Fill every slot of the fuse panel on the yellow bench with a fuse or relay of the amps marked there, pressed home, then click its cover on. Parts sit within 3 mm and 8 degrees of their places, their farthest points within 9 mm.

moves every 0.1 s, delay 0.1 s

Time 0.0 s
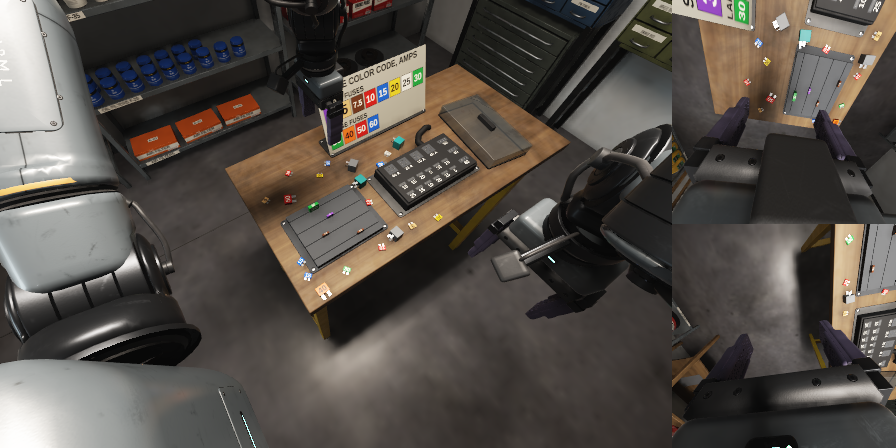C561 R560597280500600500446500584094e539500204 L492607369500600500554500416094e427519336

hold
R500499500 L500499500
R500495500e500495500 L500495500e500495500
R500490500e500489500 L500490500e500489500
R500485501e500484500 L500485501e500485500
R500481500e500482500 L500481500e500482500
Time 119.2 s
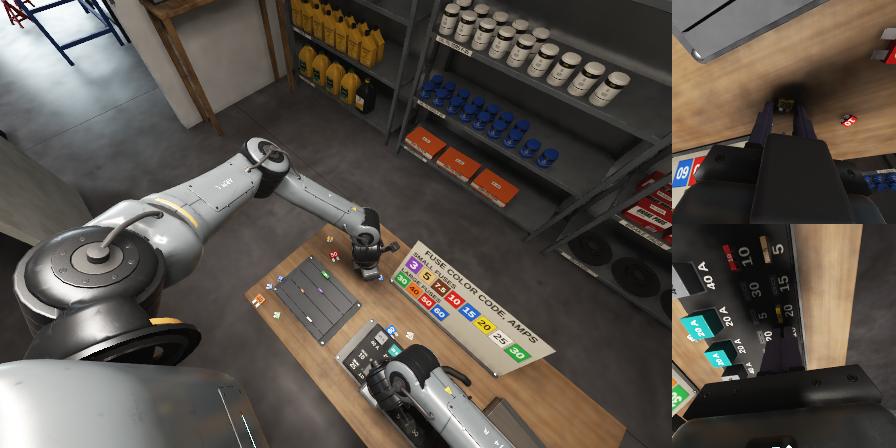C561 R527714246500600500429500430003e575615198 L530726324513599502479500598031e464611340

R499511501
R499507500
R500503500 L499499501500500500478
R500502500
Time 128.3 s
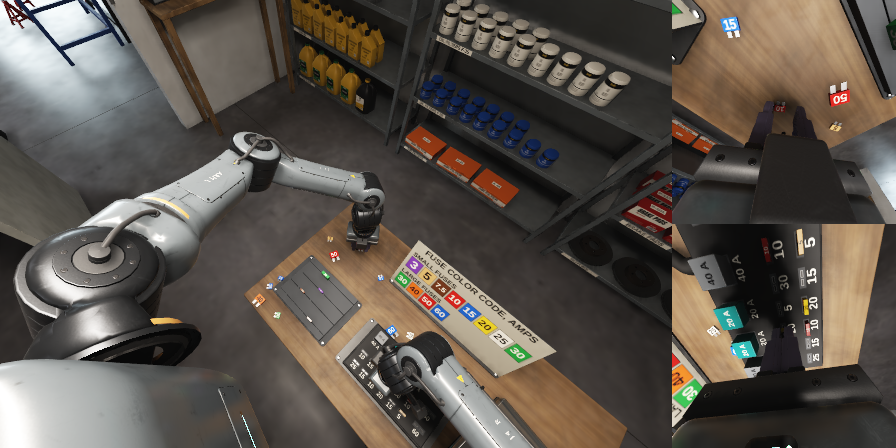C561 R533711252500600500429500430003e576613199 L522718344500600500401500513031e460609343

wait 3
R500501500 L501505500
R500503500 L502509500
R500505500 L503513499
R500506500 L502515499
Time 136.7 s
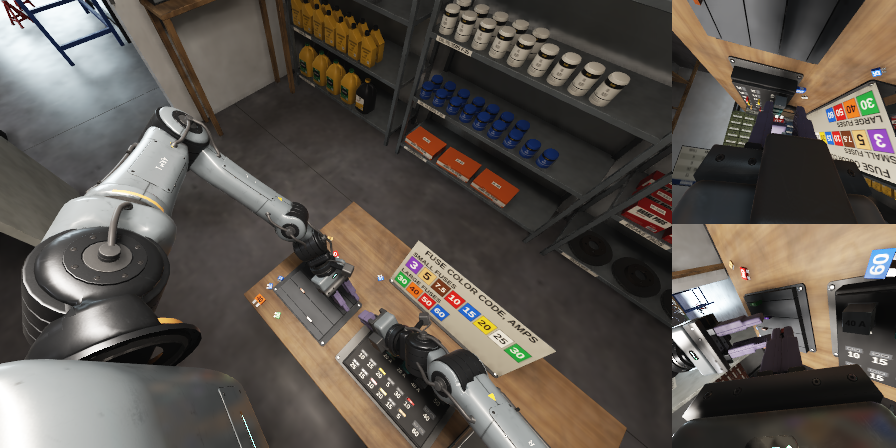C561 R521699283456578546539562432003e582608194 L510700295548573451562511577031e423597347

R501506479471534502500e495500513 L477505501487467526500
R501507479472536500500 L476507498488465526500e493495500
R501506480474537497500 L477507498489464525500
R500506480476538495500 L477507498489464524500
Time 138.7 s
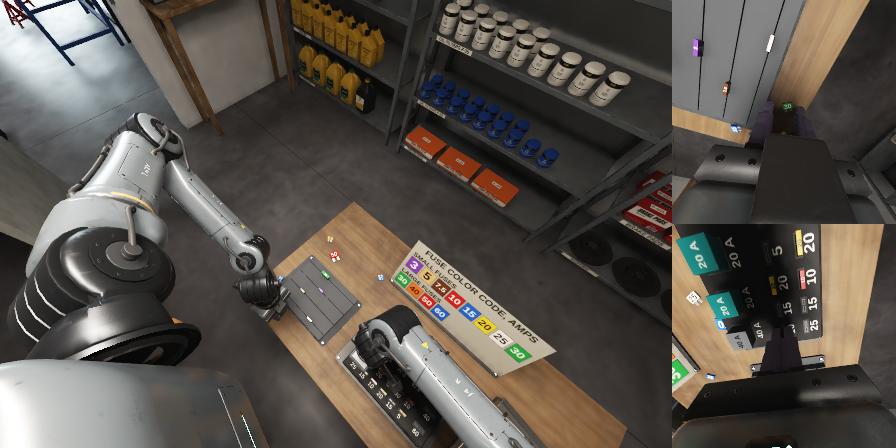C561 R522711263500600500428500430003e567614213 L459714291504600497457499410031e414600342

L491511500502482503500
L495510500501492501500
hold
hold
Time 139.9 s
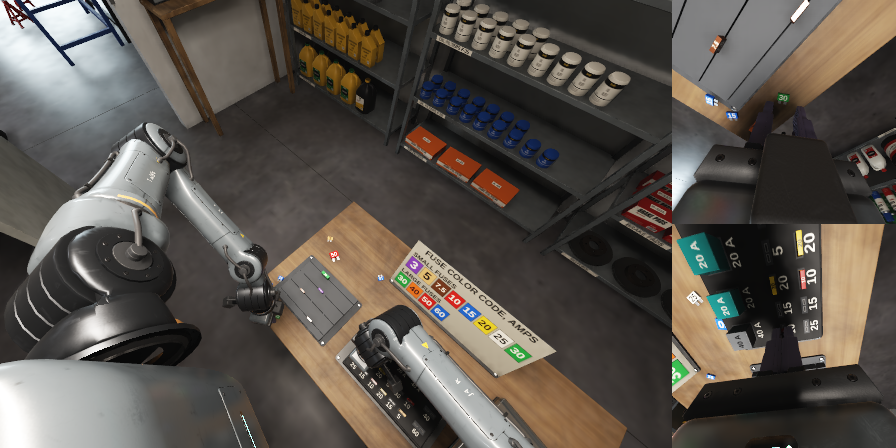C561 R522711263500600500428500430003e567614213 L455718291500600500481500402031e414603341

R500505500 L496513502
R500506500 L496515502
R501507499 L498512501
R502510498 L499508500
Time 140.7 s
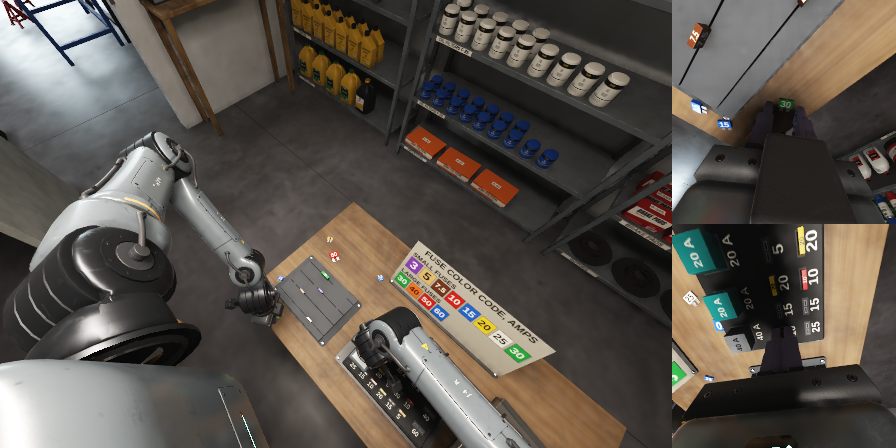C561 R522713263499600500429500430004e567615212 L454727292500600500481500402031e415607340

R501513498
R499513500
hold
R498510501
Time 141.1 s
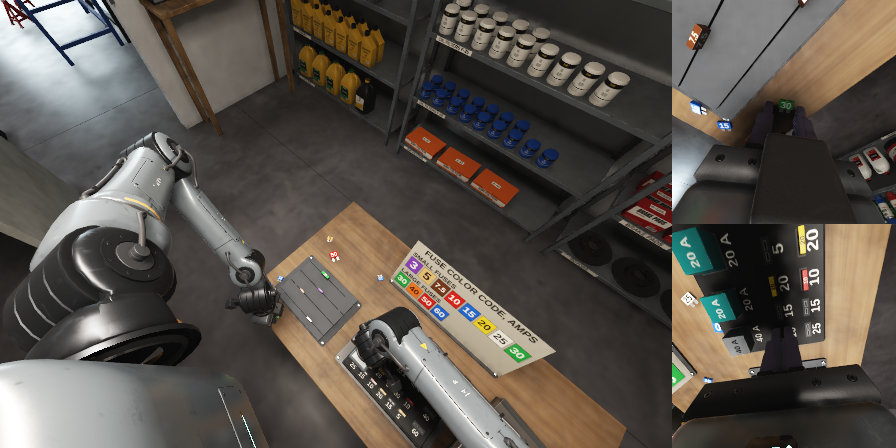C561 R522714263500600500428500430003e566615213 L454727291500600500481500402031e415607340

R499506500
R500502500 L499500500500500500478
R500501500
hold
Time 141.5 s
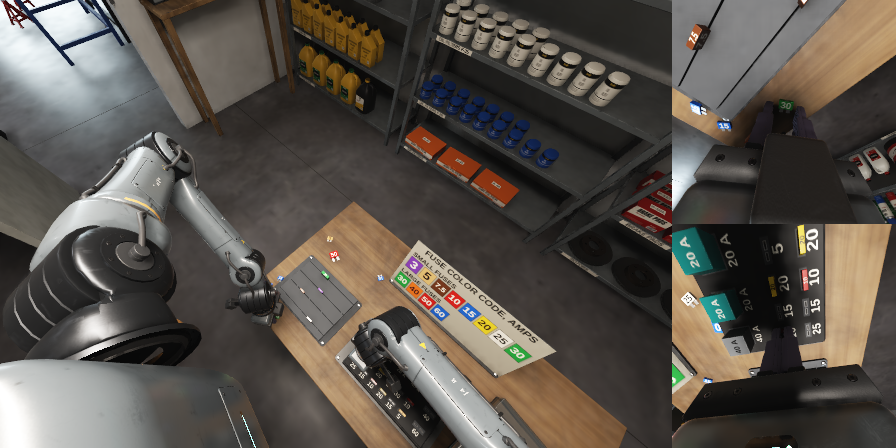C561 R522714263500600500428500430003e566615213 L454727292500600500481500402031e415607340

hold
hold
hold
hold
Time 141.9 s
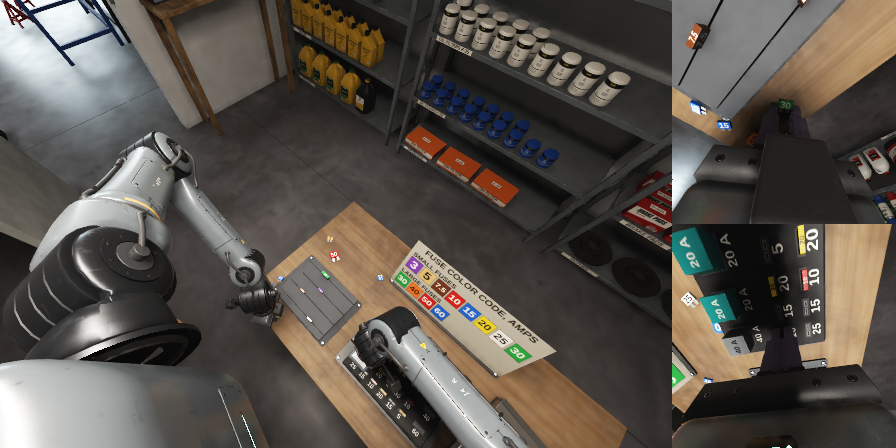C561 R522714263500600500428500430003e566615213 L454727291500600500481500402018e415607340

hold
R500501500500500500510 L500486500
L503473499499501500500
L516470497495506495500
L532473493490511489500
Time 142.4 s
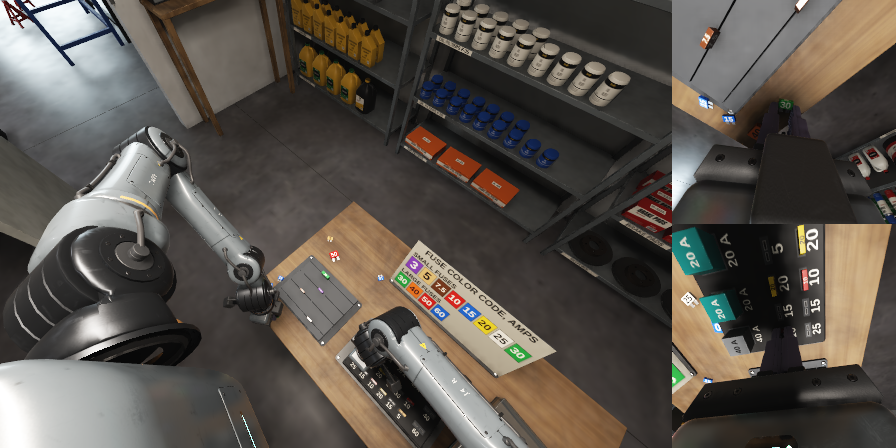C561 R522714263500600500428500430003e566615213 L455719291502600498479499402018e412601342

L543479492488514485500
L547485491488515484500
L549487491488515483500
R500499500 L549487491489514482500
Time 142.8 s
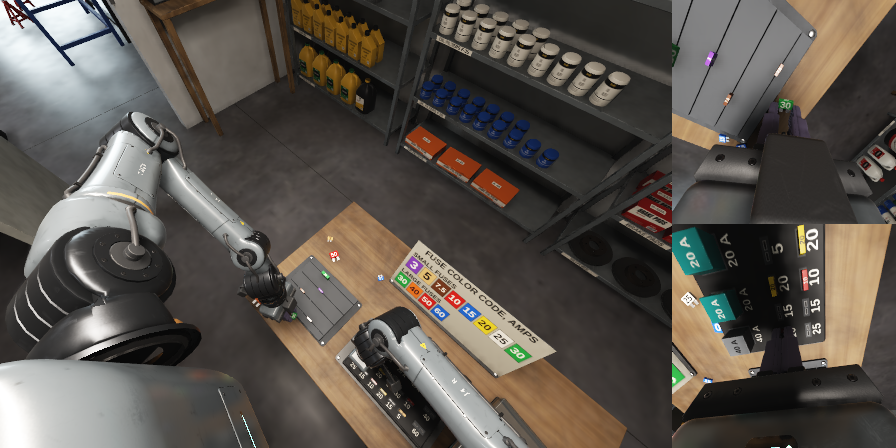C561 R522714263500600500428500430012e566615212 L474710287521595479457489410018e413598343

R500488501501499501500 L549486492490513481500
R499477502502496502500 L548486491491513481500e513505503
R497478504507483505500 L546487492493512481500
R495484507513469508500 L541488493494510483500
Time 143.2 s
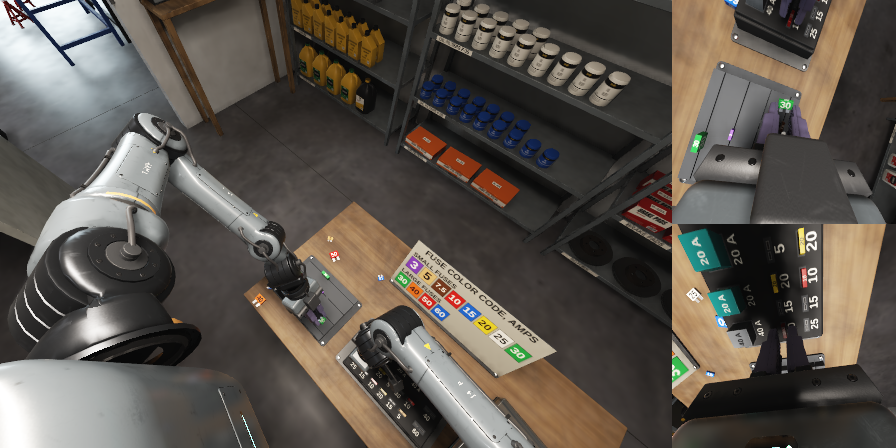C561 R521708264498600503433500426013e570612210 L496704284540582459437493423018e418600344

R493487509517462509500e525486476 L530492494495507487500
R492487511519461508503e522486477 L520494496497505491500
R491488512522463506500e519489476 L509497499498502495500
R491489512524464504500
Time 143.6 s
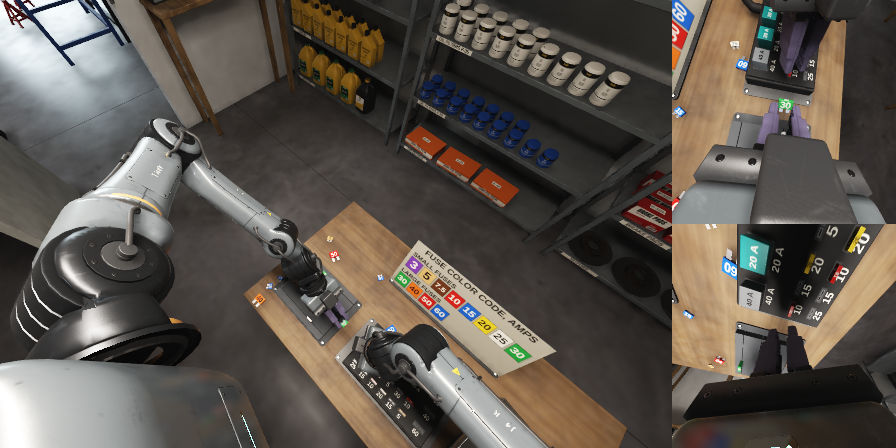C561 R518702268479595522482518403013e580606200 L508700281549571450428500430018e421603344

R491488512526465502500 L499501500500500500500
R491488513527466500500 L500500500
R492489512527469498500
R492489510526473497500
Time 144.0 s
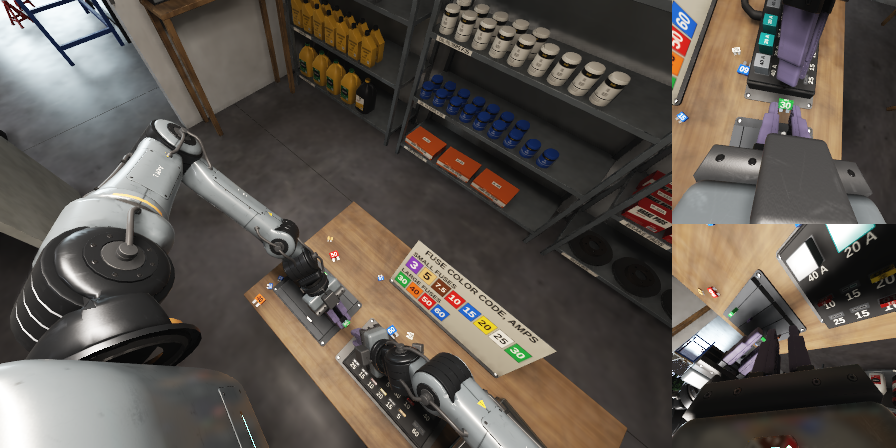C561 R514696274460582541530554421016e584604192 L508700281549571449428500430018e421603344

R494492507520481497500
R497495505514488498500
R499497503507494499500e501498499
R500500500502498500500
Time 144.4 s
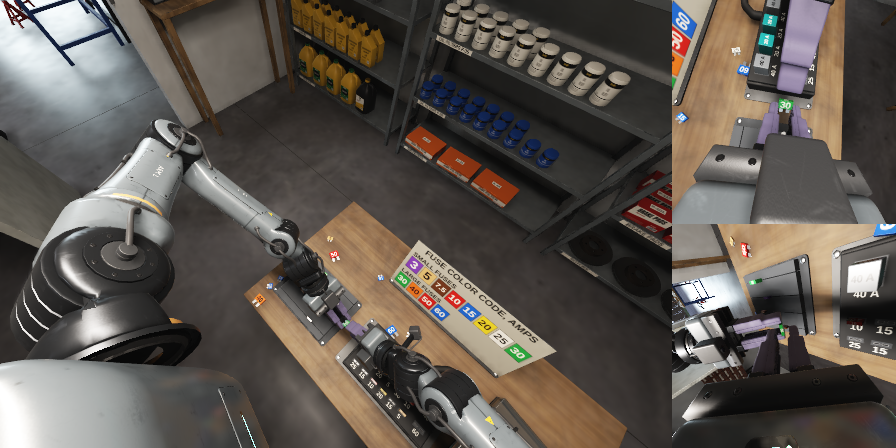C561 R512693277451571550549570449016e585604190 L508700281549571449428500430018e421603344

R500500501
hold
hold
hold
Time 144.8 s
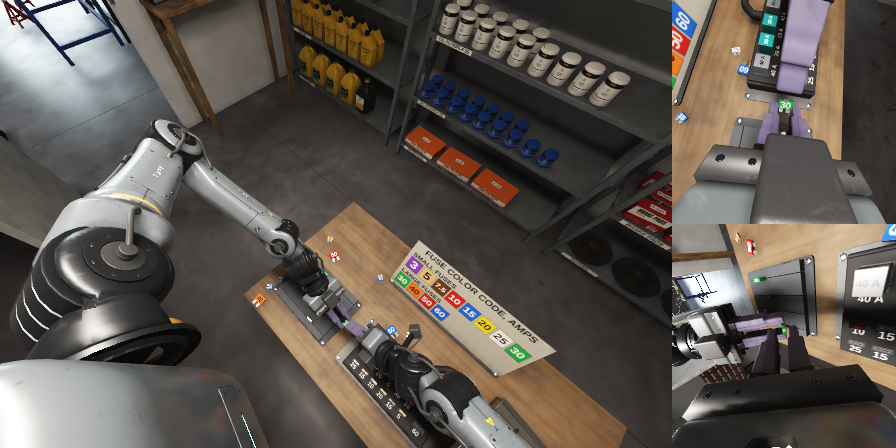C561 R512693277451571551549571449016e585604190 L508701281549571449428500430018e421603344

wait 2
R497504502
R494507504
R494508506
R495507505
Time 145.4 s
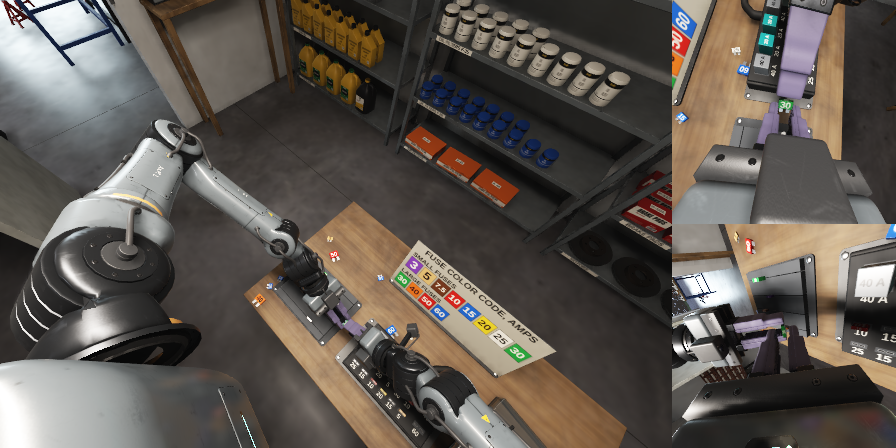C561 R510695278451571550549571449016e583606192 L508701281549571449428500430018e421603344

R496505504
R498504502
R500502501
hold
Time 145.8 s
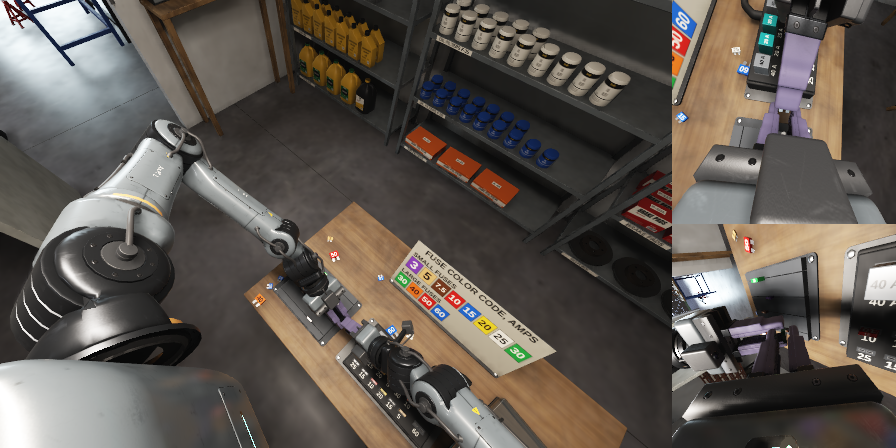C561 R509697279451571550549571449016e582608193 L508701281549571449428500430018e421603344

R500500500500500500483
hold
hold
hold
hold
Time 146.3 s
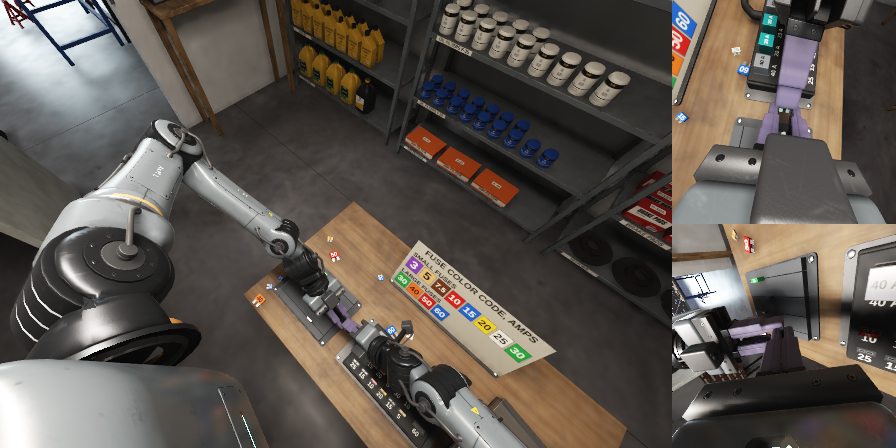C561 R509697280451571550549571449004e582608193 L508701281549571449428500430018e421603344

R500500500
hold
hold
L500500500500500500513
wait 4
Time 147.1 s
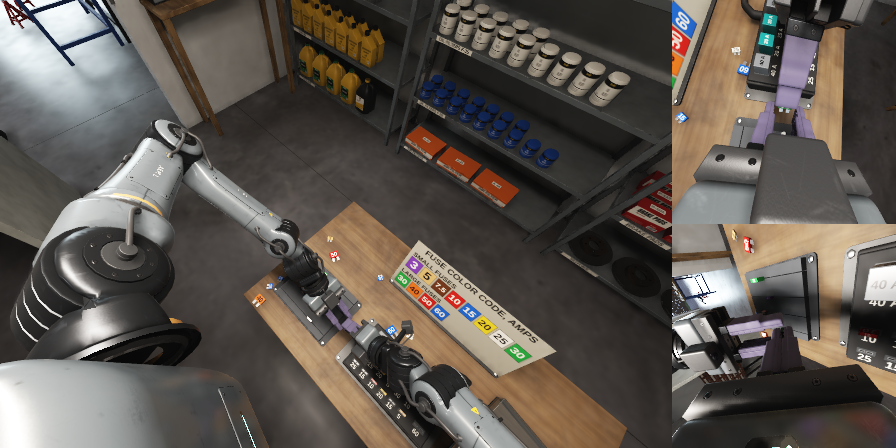C561 R509697280451571550549571449003e582608193 L508701281549571449428500430031e421603344

hold
R505500496498502500500 L495499505
R512501487494506501500 L487497515501501501500
R520503479486513503500 L485500527506502503500
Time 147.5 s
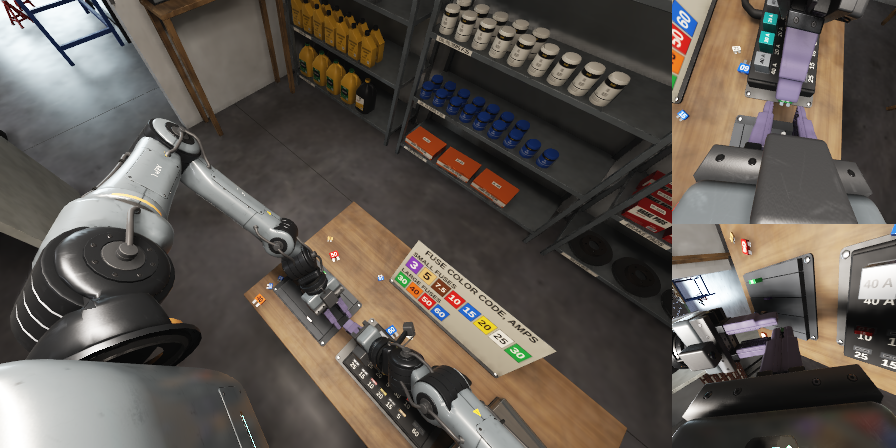C561 R512698277452573549547569444003e583607191 L505700284549571450428500431031e419601344

R525505473476523504500e508490490 L490506537513505506500
R528506469471530503500e507489493 L495511544517508509500
R530506467471534501500e505491495 L498513546518508510500
R530506466472536499500 L499514546518509510510
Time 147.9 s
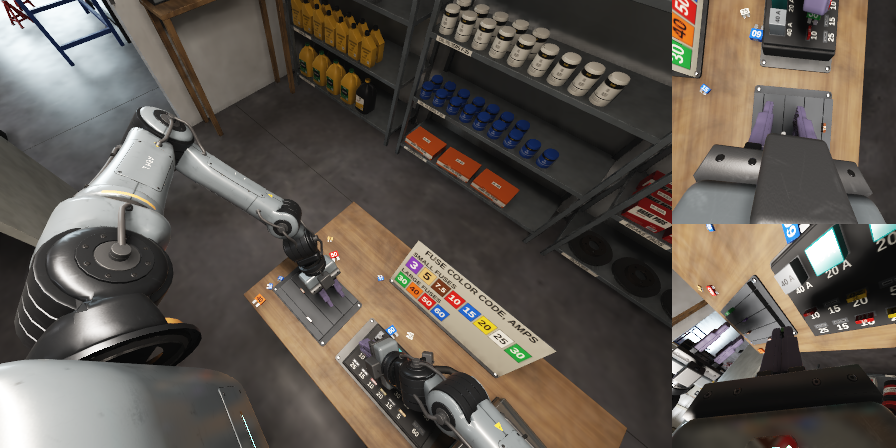C561 R524700264467588535512541409003e587603186 L502704303535586464421506439031e421597346

R529506467474537497500 L499514546518509511500
R529506467476538496500 L499513546517509512500
R529505467478539494500e500498505 L499512546516510513500
R528508468481537492500e498500508 L500512544516510512500e531504503
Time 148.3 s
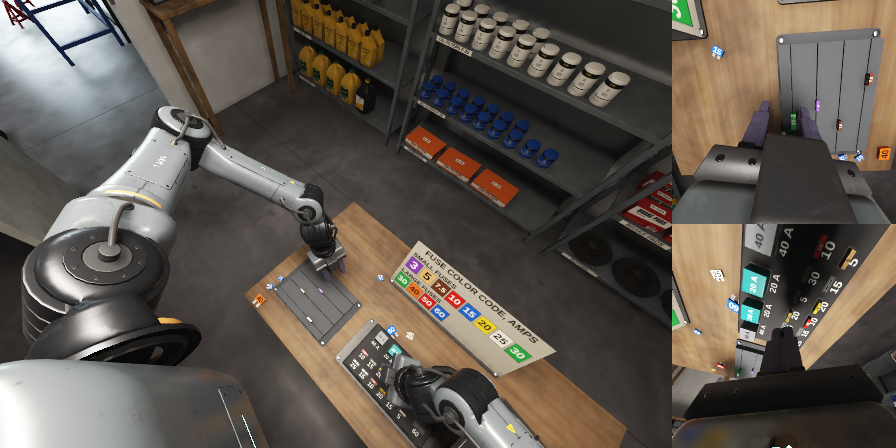C561 R537703249487598514458507410003e587602186 L501710323515598484412506453041e431599348

R524512473484534490500 L499512541515509512500
R516517480489525492500 L498513532511507510500
R507519491495512496500 L499515518506504506500
R501516497 L500512507
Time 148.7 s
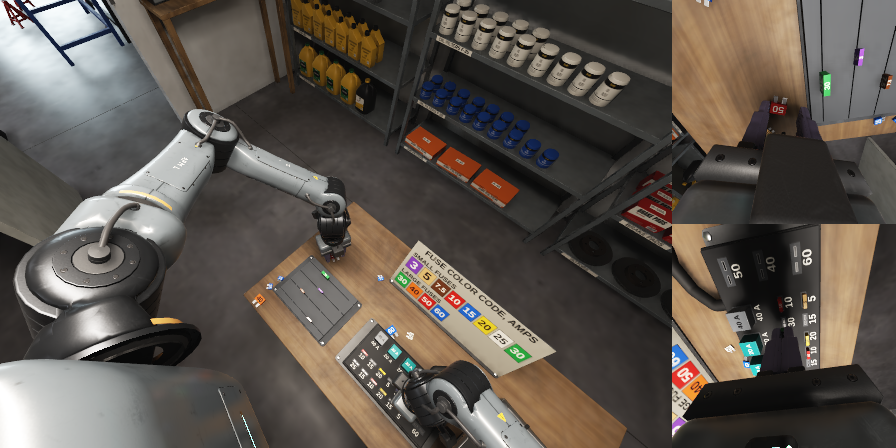C561 R544709240500600500428500430003e585606189 L501716337501600499407500463041e442602348

L500506502501500501500
hold
hold
R500500500
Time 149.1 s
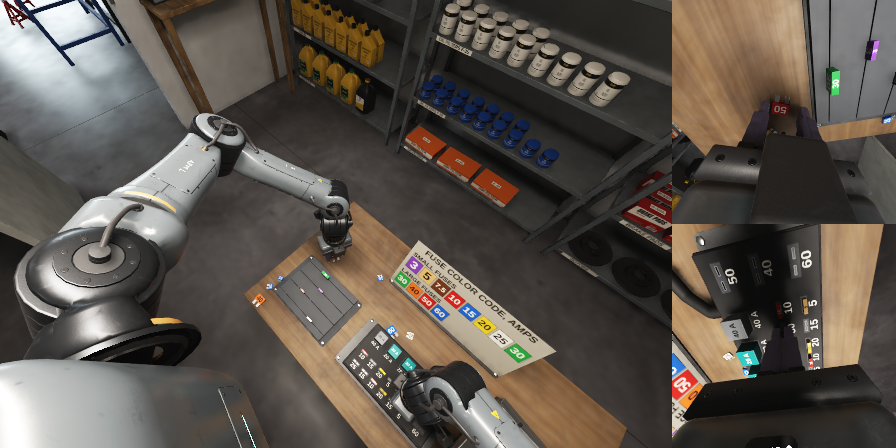C561 R544711240500600500428500430003e584607189 L501717338500600500407500463041e443602347

hold
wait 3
R500502500 L501505500
R500504500 L502510501500501500500
R500505500 L502514501
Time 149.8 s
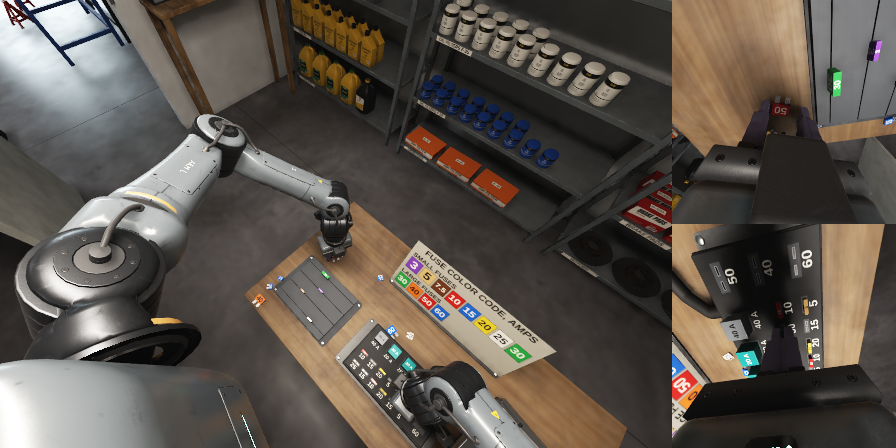C561 R544712240500600500428500430003e584607189 L501719338500600500407500464041e444604347

R500505500 L502515500
R501507499 L500513500
R501510498 L500509500
R502512497 L500507500
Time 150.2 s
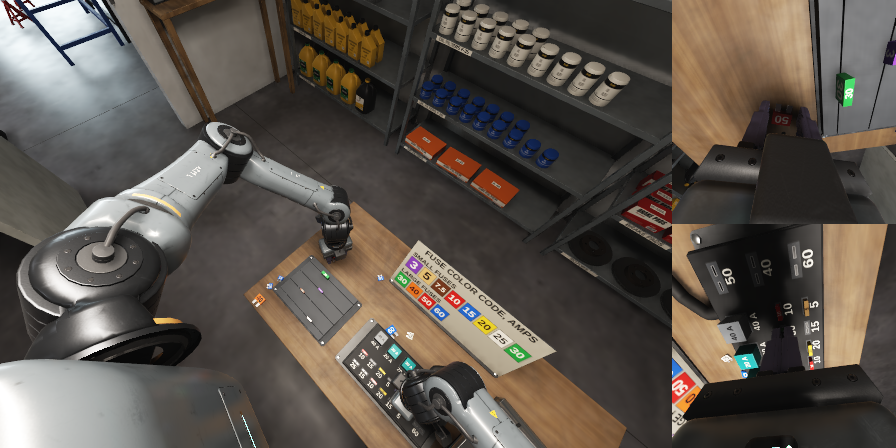C561 R544713240499600500428500430003e584608188 L502725338500600500407500464041e446607345

R502514497 L499506500
hold
R501513497
R500512499
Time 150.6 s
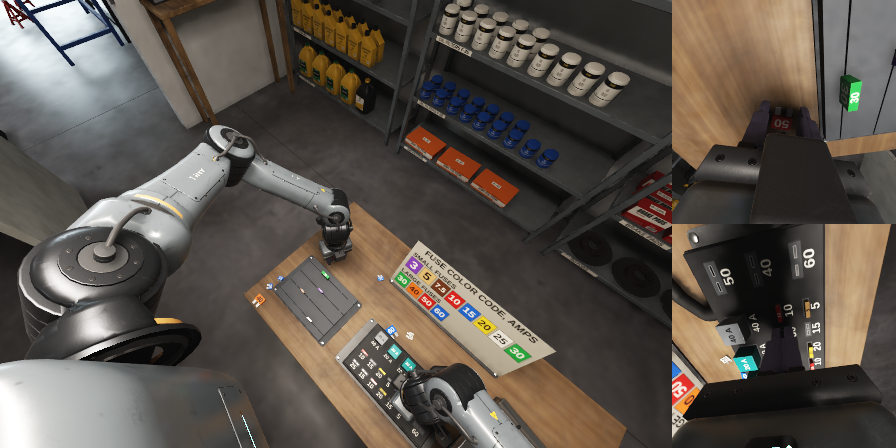C561 R544714240499600501428500430003e584608188 L502727338500600500407500464041e446608345

R499511500
R498511501
hold
R499507501
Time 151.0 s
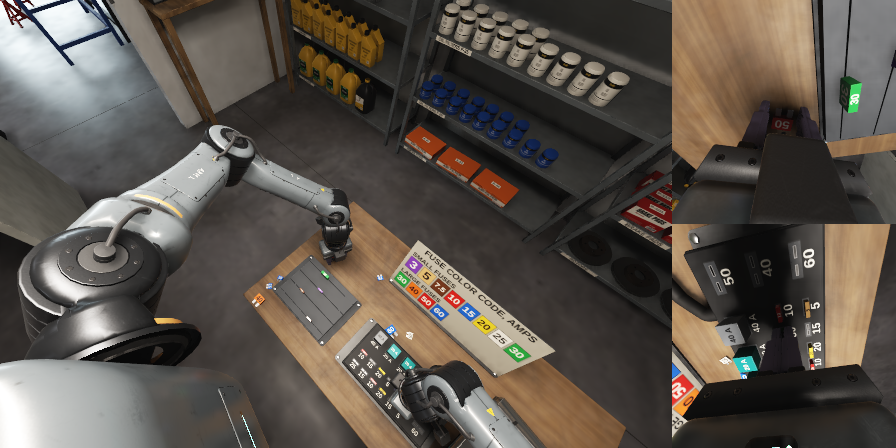C561 R544714240500600499428500430003e583609189 L502727338500600500407500464041e446607345

R499503500 L499500501500501500478
R500502500
hold
hold
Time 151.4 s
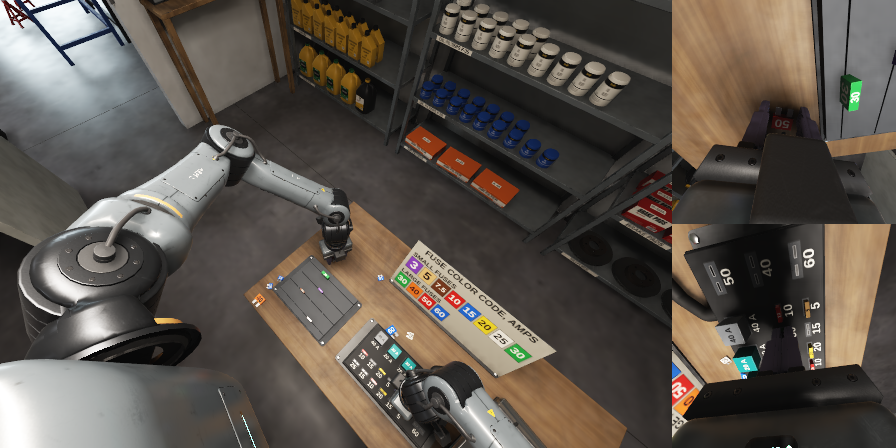C561 R544714240500600500428500430003e583609189 L502726338500600500406500465041e446607345

hold
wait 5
R500500500
hold
hold
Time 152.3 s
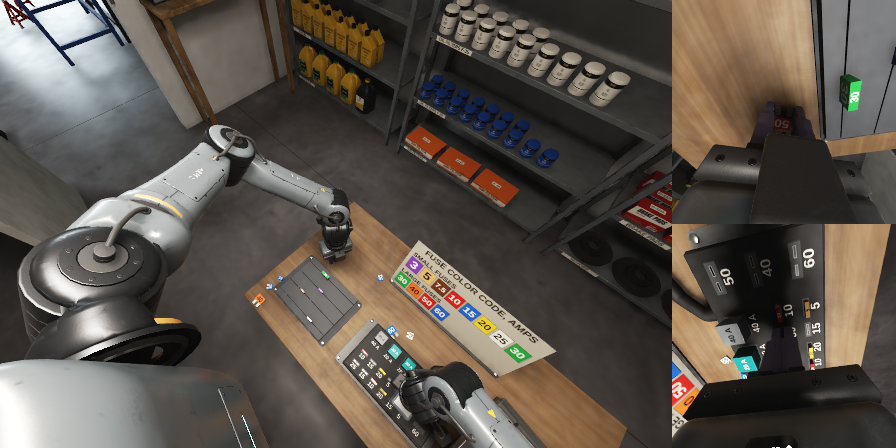C561 R544714240500600500428500430003e583609189 L502726338500600500406500465028e446607345

hold
R500501500500500500510 L500486500
L500473498500502499500
L502472493497517496500
L506478484494534493500
